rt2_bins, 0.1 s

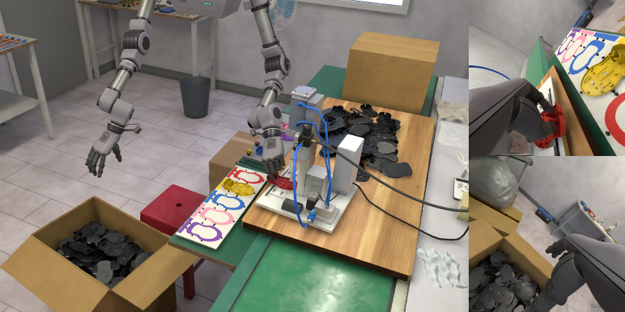R 641 -76 51, -1 -11 -99, 100 -9 0, 96, tips 15 -12 123, 26 105 124, 5 106 125, -16 106 122, -40 102 103. L 446 528 83, 4 38 -92, -98 -15 -11, 5, tips 15 -31 124, 21 -57 126, 5 -44 66, -12 -42 59, -27 -39 54. Base. Camera 1657 929 963, -77 -36 -53, -44 90 2

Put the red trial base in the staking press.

0 128 128 128 128 128 128 0 128 128 128 128 128 128 128 128 128 128 128 128 128 128 128 128 130 127 128 128 127 255 128 128 128 128 128 128 128 128 128 128 128 128 128 128 128 128 128 128
